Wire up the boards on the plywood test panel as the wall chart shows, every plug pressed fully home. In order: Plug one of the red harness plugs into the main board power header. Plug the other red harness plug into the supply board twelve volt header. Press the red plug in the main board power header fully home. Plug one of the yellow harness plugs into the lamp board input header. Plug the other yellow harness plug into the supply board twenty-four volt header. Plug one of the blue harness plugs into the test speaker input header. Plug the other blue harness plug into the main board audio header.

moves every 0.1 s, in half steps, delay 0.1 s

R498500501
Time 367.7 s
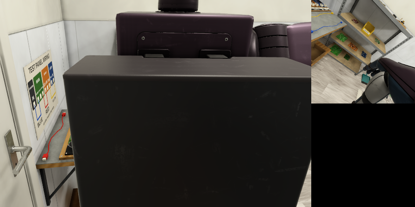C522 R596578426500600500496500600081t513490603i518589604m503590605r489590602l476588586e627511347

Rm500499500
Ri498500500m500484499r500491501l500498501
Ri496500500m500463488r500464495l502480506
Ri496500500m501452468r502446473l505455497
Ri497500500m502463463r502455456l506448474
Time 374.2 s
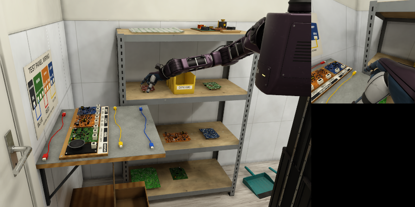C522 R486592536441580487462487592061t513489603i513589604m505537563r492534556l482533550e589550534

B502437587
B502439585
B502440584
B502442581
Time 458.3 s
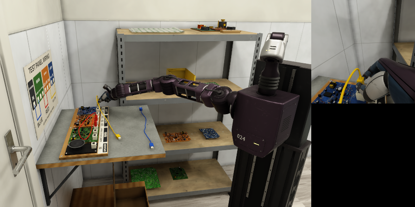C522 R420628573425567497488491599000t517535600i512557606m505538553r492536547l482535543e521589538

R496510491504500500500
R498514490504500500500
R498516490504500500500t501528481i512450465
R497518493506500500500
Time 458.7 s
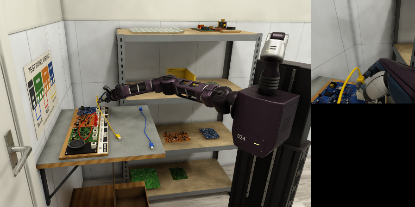C522 R420628572425566500489488599000t517537600i512558606m505538553r492536547l482535543e521589538

R496520491506498500500t501526483i512448464
hold
R495516493t499524485i512447463
hold
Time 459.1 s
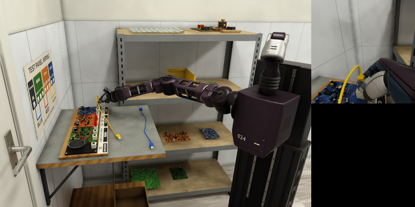C522 R420629572424565502488484598000t519539599i512560606m505538553r492536547l482535543e521589538

hold
R498508496500500500500t498522486i512446462
R503504497t498517490i509455476
R503500497t499506497i502482496
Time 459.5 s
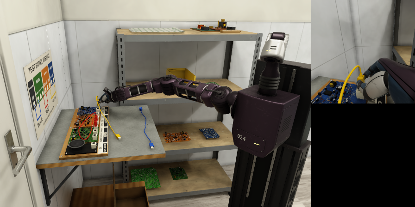C522 R420629572424565502488483598000t519539599i512560606m505538553r492536547l482535543e521589538

R501500497t500499500i500501500
R500500496t500499500i500505500
Rt500498500i500507500
Rt497487503i500505499m500499504r500498502l500499503
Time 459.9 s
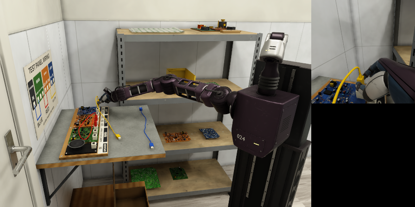C522 R420629572424565502488484598002t519536600i512562606m505538553r492536547l482535543e521588538

Rt495482504i501500499m500498506r500499503l500499502
Rt494482504i500496500m500498506r500498506l501498505
Rt496491502i500496500m500500505l500500503
Rt498498501i500497500m500500504r500500503
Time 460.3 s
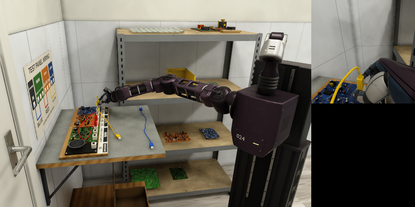C522 R420629572424565502488484598019t514518604i512563606m505536559r492534552l482534546e522588538

R500496500498500501500t499499500i500501500m500500502r500500502l500500501
R499494503495500498500t500499500i500501500m500500502r500500502l500500501
R500492504492500497500
R500492506492502497500l500500501
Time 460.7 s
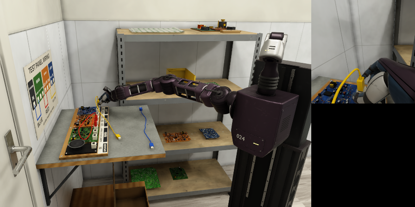C522 R420628572425566500488486598021t512517604i512563606m505536562r492534555l482534548e521588538

R500492506490502497500l501499502
R499492507490502497500
R500492506492500497500
R501496502497500499500
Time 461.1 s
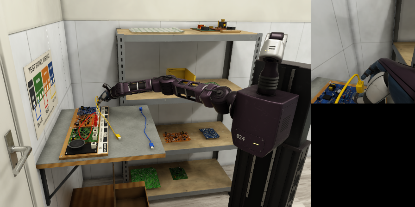C522 R420627574426567497489493599021t513516604i512563606m505536562r492534555l482533550e520589537

hold
R503498497
hold
hold
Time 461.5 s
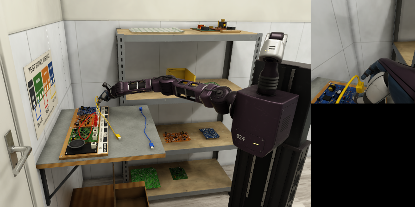C522 R419626574426568496489494599021t513516604i512563606m505536562r492534555l482533550e520589537

Rt500505500i500494500
hold
Rt500505500i500494500
Rt500504500i500494500
Rt500504500i500494500
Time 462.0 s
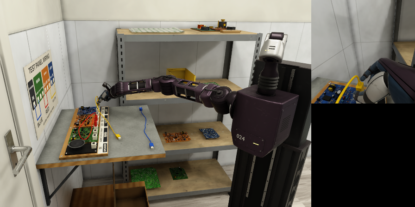C522 R420626574426568496489494599014t513521604i513558606m505536562r492534555l482533550e520589537

Rt500504500i501494500
Rt500499500i501493500
Ri501493500
hold
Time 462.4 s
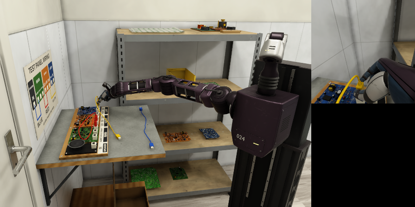C522 R420626574426568496489494599009t513523605i513551606m505536562r492534555l482533550e520589537

Rt500507499i500496498
Rt501514497i501493497m500500498r500500498l500500498
Rt501517496i501491496m500500497
Ri502490496r500500497
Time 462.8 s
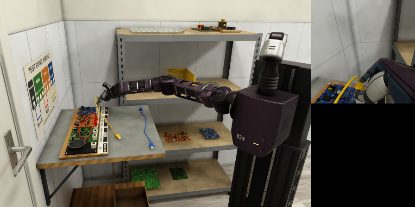C522 R420626574426568496489494599008t513522605i513548606m505536562r492534555l482533550e520589537

Ri502488495m500500497l501500498
Rm500500497r500500498
Rt501513496r500500498l501500498
hold
Rt502518494i503484493m500500497r500500498l500500498
Rt504532486i506471484
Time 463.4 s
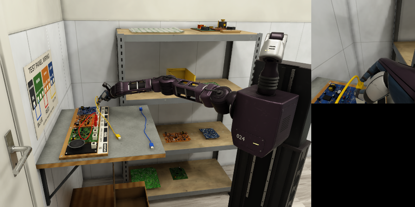C522 R420626574426568496489494599006t513524604i513548605m505537557r492534551l483533546e520589537

Rt507544473i510461470r499501498
R503500497502500499500t507545471i510460468m500501498l500501499
R502502495504500500500
Rt506543472r500501498l500501499
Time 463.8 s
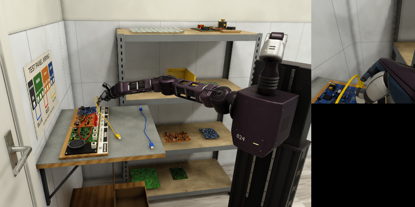C522 R420627574427568496489493599004t513527604i513549605m505537554r492534549l482534545e520589537

R502502499t506540474i511457466m500500499l500501499
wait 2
R502500499
R501500497
R500502496
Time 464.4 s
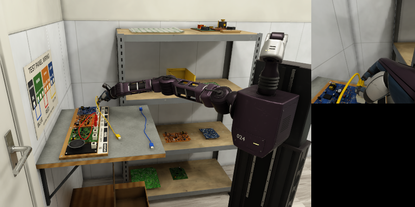C522 R420627573426568497489492599003t514529603i513551605m505538553r492535547l482535543e520589537

R501506493504500500500
R501510493507500501500t505538476i511455465r500501499l500500499
R501512493507500501500
R500512494506500500500t504536477i512453463
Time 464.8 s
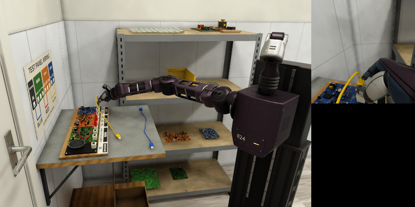C522 R420627573426567499489489599002t515530603i513553606m505538553r492536547l482535543e520589537

R500514494506500500500
R497516493506500500500t502534478
R497518493504500500500
hold
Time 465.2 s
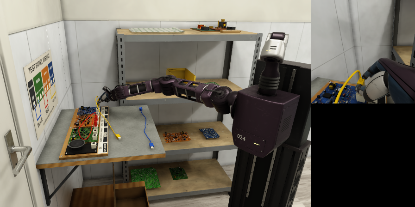C522 R420628573425566503490484598002t515532602i513554606m505538553r492536547l482535542e520589537

Rt502533480i512451462
hold
hold
R499514492511500500500t500532480i511450461
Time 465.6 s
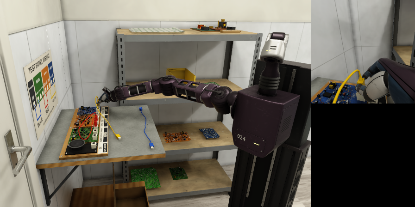C522 R420628572425566503490484598001t516533602i513555606m505538553r492536547l482535542e520590537

R498514490518500501500
R498514490515500500500
R497514493t500531481
R498514494502498499500
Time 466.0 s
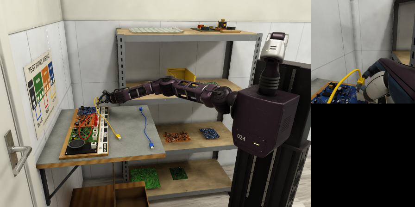C522 R420628572424564509490474596000t516534602i513556606m505538553r492536547l482535542e520590537

hold
Rt499529482i511449460
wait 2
R501508497
R502504499500500500500t498523488i507456474
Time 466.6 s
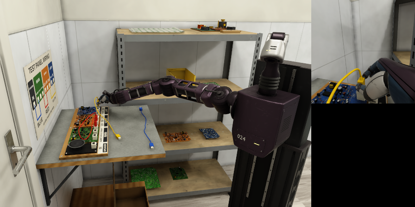C522 R420629572424564509490474596000t516534602i513557606m505538553r492536547l482535542e520590537

R502502499t499508497i502483495
R503500497t500499500i500501500
Rt500498499i500505500
Rt500497499i500506500
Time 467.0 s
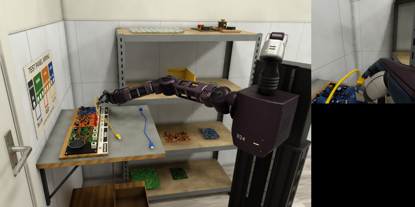C522 R420628572424564509490474596004t516532603i513557606m505538553r492536547l482535542e521589538

R501500497t498488501i500507499m500499504r500499503l500499503
Rt497487502i499504499m500499506
Rt497490502i499499500m500499507r500498506l501498505
Rm500500505r500499503l500499502
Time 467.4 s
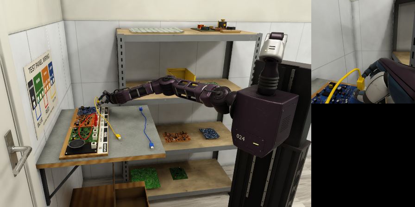C522 R420629572424564509490474596017t514521603i513564605m505536557r492535549l482534545e521589538

Rm500500504
R511494500t499498501i500501500m500500502r500500502l500500501
R527484502i500501500
R548464506
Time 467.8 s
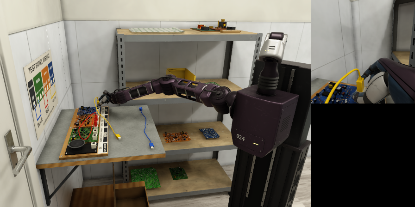C522 R421628572424564509490474596020t513517604i513562606m505536562r492534553l482533547e521589538

R567444509t500499500r500500502l501500501
R572430512l500500501
R565418510r500500502l500500501
R553422508l500500502
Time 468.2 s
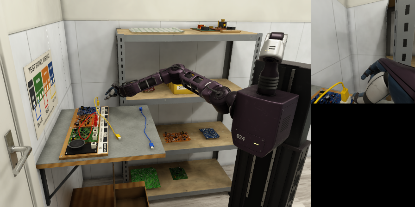C522 R433617574423564510490474596021t512516605i513562606m505536562r492534555l482533549e532576546

R541436505
R527460502
R511482500
hold
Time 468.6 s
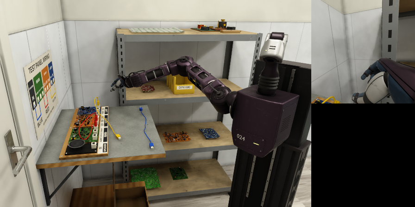C522 R441605575424564509490474596021t512516605i513562606m505536562r492534556l482533550e542567549

hold
hold
B499499500
B495494506
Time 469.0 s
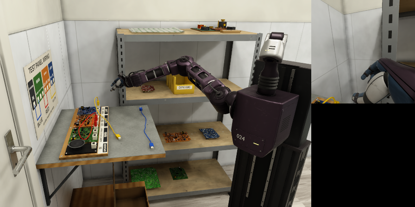C522 R441605575424564509490474596021t512516605i513562606m505536562r492534556l482533550e542566549

R501498497 B488484515
B479472526
B471461535
B466453543
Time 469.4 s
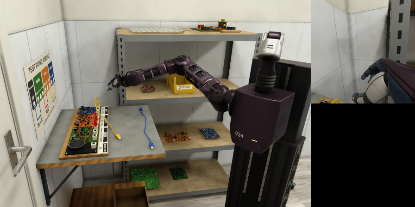C522 R434605575423564505485474595021t512516605i513562606m505536562r492534556l482533550e538567554

B464450545
B464451545
B467455542
B472461536
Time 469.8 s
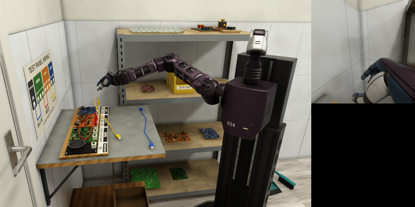C522 R419606578423564495473474593021t512516605i513562606m505536562r492534556l482533550e525566568

B478470527
B487483516
hold
hold
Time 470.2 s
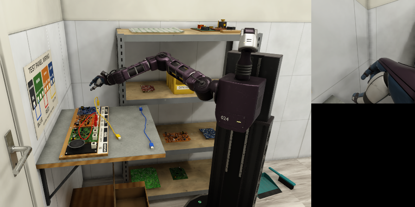C522 R410606577424564490466474591021t512516605i513562606m505536562r492534556l482533550e515566576

hold
hold
hold
hold
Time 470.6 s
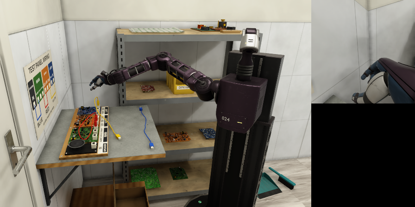C522 R410605576424564490466474590021t512516605i513562606m505536562r492534556l482533550e515566576

hold
R510490483500494500500
R519482468499488498500
R530474453501480497500
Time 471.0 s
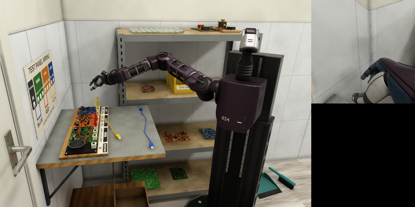C522 R411604575424564488464474590021t512516605i513562606m505536562r492534556l482533550e516566576

R540468438500472496500
R549468419500460494500
R556472406501450493500
R561482401501444493500
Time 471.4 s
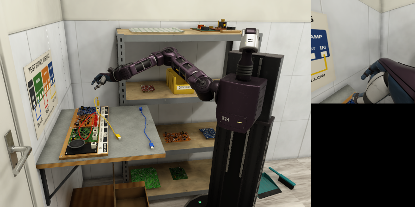C522 R420599561431567472445475580021t512516605i513562606m505536562r492534556l482533550e523560579

R559490402501442491500e538462502
R556496406500442489500e527458493
R553498407501442491500e517458484
R551498408501440491500
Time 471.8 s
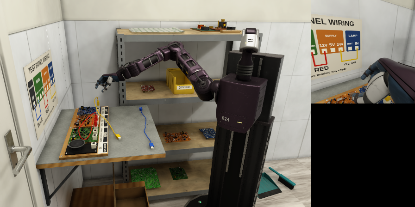C522 R432597541450570449417479552021t512516605i513562606m505536562r492534556l482533550e530553580

R552500410501440491500
R552508410501440491500
R549522409499440492500
R542546418500442489500
